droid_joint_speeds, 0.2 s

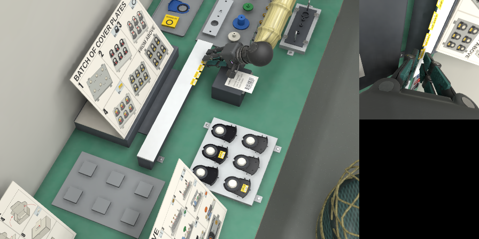R joints 107 63 55 125 31 81 14, 737 -398 83, 68 -44 -59, 54 -25 80, 15. Torso joints 585. Base. Camera 828 912 1716, 2 -54 -84, -100 3 -4

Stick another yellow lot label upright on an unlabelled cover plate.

[-0.01, -0.01, -0.01, -0.02, -0.05, -0.01, 0.02, 0.87, 0.000, 0.000, 0.000, 0.00]
